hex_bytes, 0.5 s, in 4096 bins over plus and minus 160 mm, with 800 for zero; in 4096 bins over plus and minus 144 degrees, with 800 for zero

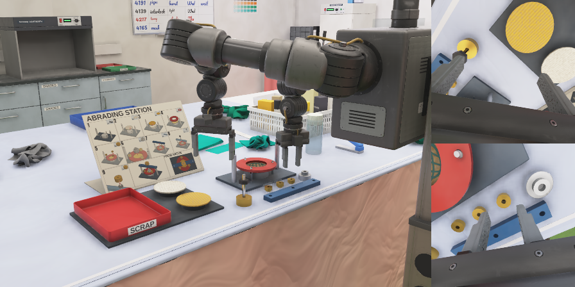R 265 520 1539, 0 100 0, 94 0 34, 40. L -14 425 1361, 0 100 0, -93 0 37, 110. Base. Camera 596, 0 28 96, 100 2 0

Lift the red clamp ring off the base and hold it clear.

9644FC6928007FFB097FF800800800800800800000800800800
